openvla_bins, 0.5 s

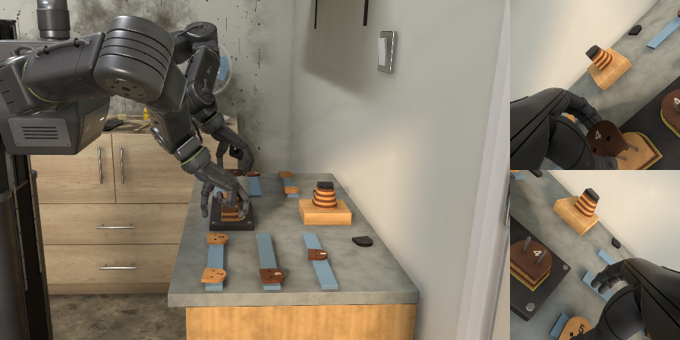R -67 89 1018, -1 96 27, 100 -1 5, 63, tips 13 1 105, 20 77 105, 5 77 105, -8 34 54, -18 33 48. L -52 2 1200, -1 96 27, -100 0 -4, 40, tips 13 -11 104, 20 -64 105, 6 -64 105, -8 -35 47, -18 -34 43. Base. Camera 423, 2 -96 -27

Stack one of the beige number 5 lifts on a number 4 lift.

124 138 122 128 126 129 199 128 128 128 128 128 128 128 128 128 128 127 129 128 128 130 128 133 128 128 127 127 82 128 128 128 128 128 128 128 128 128 128 128 128 128 128 128 128 128 128
